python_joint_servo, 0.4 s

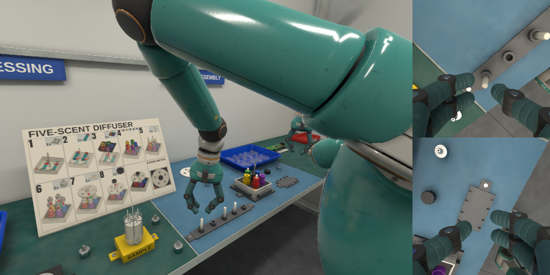R joints 91 88 -89 116 -83 73 21, 395 -331 150, 0 1 -100, -91 -42 -1, 19, tips 0 -19 146, 12 18 147, -12 18 147. L joints 116 58 -127 120 -90 47 -59, 387 204 80, 6 4 -100, -72 -69 -7, 17, tips 0 19 145, 12 -15 146, -12 -14 146. Torso joints 484. Base. Camera 2 522 436, 74 -61 -28, -63 -78 5
right.servo_j([1.583, 1.529, -1.561, 2.022, -1.441, 1.274, 0.359])
right.gripper.move(0.019)
right.move_thumb(0.000, -0.019, 0.146)
right.move_index(0.012, 0.018, 0.147)
right.move_middle(-0.012, 0.018, 0.147)
left.servo_j([2.023, 1.017, -2.219, 2.098, -1.566, 0.819, -1.027])
left.gripper.move(0.017)
left.move_thumb(0.000, 0.019, 0.145)
left.move_index(0.012, -0.015, 0.146)
left.move_middle(-0.012, -0.014, 0.146)
torso.move(0.484)
base.move(0.000, 0.000, 0.000)

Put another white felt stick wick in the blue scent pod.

right.servo_j([1.584, 1.530, -1.561, 2.023, -1.441, 1.274, 0.359])
right.move_index(0.012, 0.017, 0.147)
left.servo_j([1.978, 1.071, -2.181, 2.154, -1.646, 0.862, -1.010])
left.gripper.move(0.014)
left.move_thumb(0.000, 0.017, 0.146)
left.move_index(0.012, -0.016, 0.146)
left.move_middle(-0.012, -0.016, 0.146)
